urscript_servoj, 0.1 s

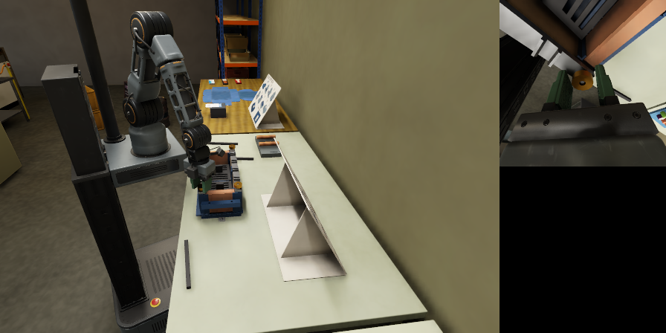R joints 71 21 135 1 24 -102, 164 -297 140, 0 0 -100, 52 -86 0, 37. Torso joints 579. Base. Camera -77 -1053 682, 43 74 -51, 87 -49 2
servoj([1.2346, 0.3690, 2.3597, 0.0092, 0.4145, -1.7883])
rq_move(154)
set_torso([0.579])
set_base([0.000, 0.000, 0.0000])

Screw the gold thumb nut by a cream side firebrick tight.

servoj([1.2348, 0.3695, 2.3598, 0.0091, 0.4141, -1.8431])
set_base([0.000, 0.000, -0.0003])
